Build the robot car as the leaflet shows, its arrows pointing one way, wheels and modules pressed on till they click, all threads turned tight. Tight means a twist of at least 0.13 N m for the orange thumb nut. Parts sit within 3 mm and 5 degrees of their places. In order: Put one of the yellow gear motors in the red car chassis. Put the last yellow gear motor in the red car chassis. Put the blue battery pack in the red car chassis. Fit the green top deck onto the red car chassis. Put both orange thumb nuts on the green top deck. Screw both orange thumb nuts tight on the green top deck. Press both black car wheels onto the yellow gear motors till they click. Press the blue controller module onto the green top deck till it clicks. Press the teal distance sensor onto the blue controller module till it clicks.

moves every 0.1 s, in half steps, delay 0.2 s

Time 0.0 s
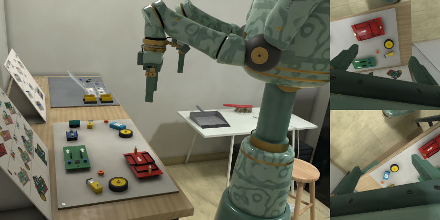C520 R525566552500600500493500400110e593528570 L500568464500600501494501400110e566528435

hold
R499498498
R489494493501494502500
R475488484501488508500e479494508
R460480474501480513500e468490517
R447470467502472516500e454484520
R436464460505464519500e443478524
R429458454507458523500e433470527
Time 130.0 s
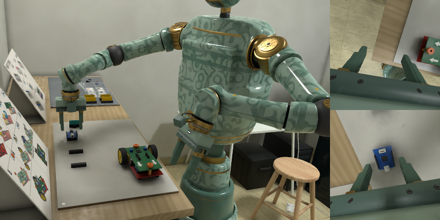C520 R421633531500600500594500535059e453565596 L524616441468594486459499591076e611563426

R501516502
hold
R500500500
R502500499500500500460
R502500499500500500460
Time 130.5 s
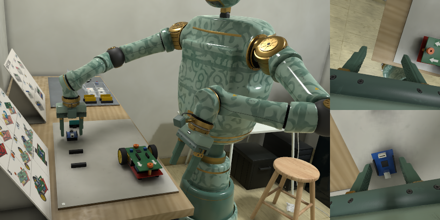C520 R421638531499600500593501536059e454567595 L524616441468594486459499591076e611563426

R501498502500500500460
R501498502500500500490
R500500500500500500490
R500500500500500500490
hold
hold
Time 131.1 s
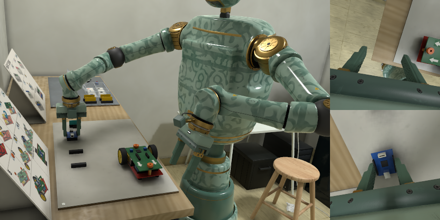C520 R421638531499600500593501536041e454567595 L524616441468594486459499591076e611563426

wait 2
R500478500
R504456499500496500500
R521444488500478500500
R538444477499454498500
R556462466501432497500
R565480458502418499500
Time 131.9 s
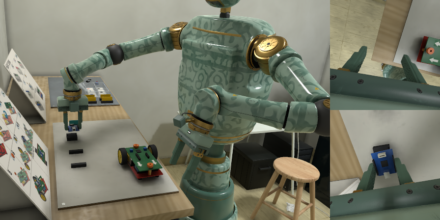C520 R424629529499600499589501546041e453564596 L524616441468594486459499591076e611563426

R573492455500414500500
R573492455499414498500
R571492456499412498500
R570492454499414498500
R570492454500414500500
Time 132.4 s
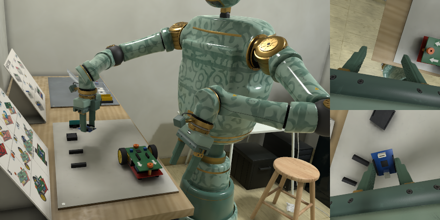C520 R442624517500600500531500595041e453565591 L524616441468594486459499591076e611563426

R569490457500414500500
R571490456499412498500
R571492456499412498500
R571492456499414498500
R568492455497416499500
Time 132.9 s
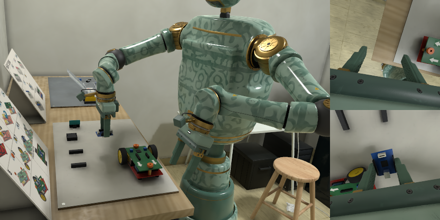C520 R461622505500600500452500587041e456567579 L524616441468594486459499591076e611563426

R570492454497412499500
R571490456499412498500
R569490457500414500500
R570492454498414501500
R567498457499418498500
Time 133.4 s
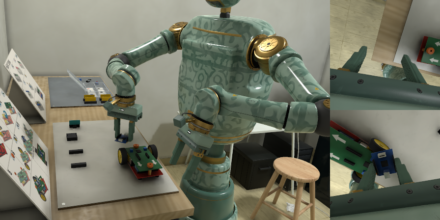C520 R482620491500600500401500516041e464570562 L524616441469594486459499591076e611563426

R560502462499426498500
R539514474498450501500
R521524488498474501500
R509518496499490498500
R502506499
